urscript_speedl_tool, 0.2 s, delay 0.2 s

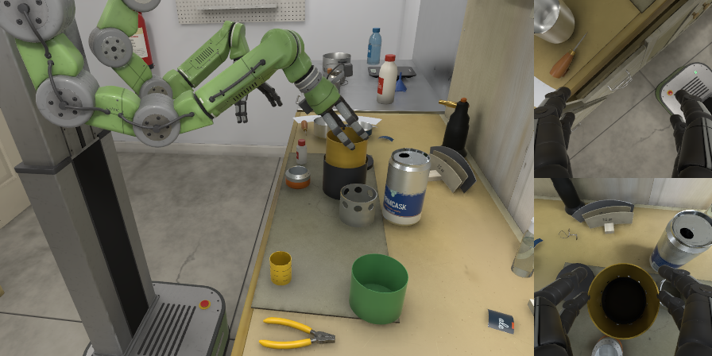R 186 361 828, 64 77 0, 0 0 -100, 90, tips 18 -53 147, 18 53 147, -18 54 146, -18 -54 146. L -44 443 1209, 28 94 -17, -78 12 -62, 126, tips 18 74 147, 18 -74 147, -18 -74 147, -18 74 147. Base. Camera 531, -2 50 86, 100 4 0

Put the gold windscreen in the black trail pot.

speedl(in_tool([-0.053, 0.003, 0.061, 0.00, 0.00, 0.00]), a=5) # right
rq_move(73) # right
set_thumb([0.000, 0.000, 0.000]) # right
set_index([0.000, 0.000, 0.000]) # right
set_middle([0.000, -0.005, 0.004]) # right
set_ring([0.000, 0.000, 0.000]) # right
speedl(in_tool([0.000, 0.000, 0.000, 0.00, 0.00, 0.00]), a=5) # left
rq_move(0) # left
set_thumb([0.000, 0.000, 0.000]) # left
set_index([0.000, 0.000, 0.000]) # left
set_middle([0.000, 0.000, 0.000]) # left
set_ring([0.000, 0.000, 0.000]) # left
set_base([0.000, 0.000, 0.00])
